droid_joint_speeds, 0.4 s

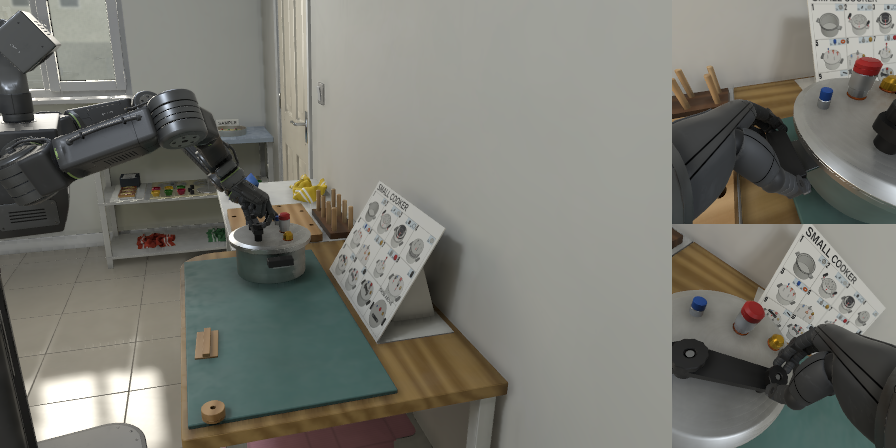R joints 114 23 -124 104 69 -73 114, 554 -106 166, 0 1 -100, 88 -48 0, 21, tips 14 23 104, 20 55 106, 6 56 105, -9 36 47, -18 35 43. L joints 103 26 -141 83 63 7 100, 615 59 92, -10 -64 -77, -99 16 0, 60, tips 13 -3 105, 18 -76 105, 3 -76 105, -11 -76 102, -23 -77 91. Torso joints 707. Base. Camera 184 -1386 624, 40 86 -33, 91 -42 0

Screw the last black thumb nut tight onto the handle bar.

[0.25, 0.05, -0.26, 0.19, -0.08, 0.49, -0.31, 0.69, 0.001, -0.017, 0.003, -0.001, 0.013, 0.002, -0.001, 0.013, 0.001, 0.000, 0.000, 0.000, 0.000, 0.000, 0.000, 0.00, 0.00, 0.00, 0.00, 0.00, 0.00, 0.00, 0.44, 0.000, 0.000, 0.000, 0.000, 0.000, 0.000, 0.000, 0.000, 0.000, 0.000, 0.000, 0.000, 0.000, 0.000, 0.000, -0.001, 0.000, 0.000, 0.000]
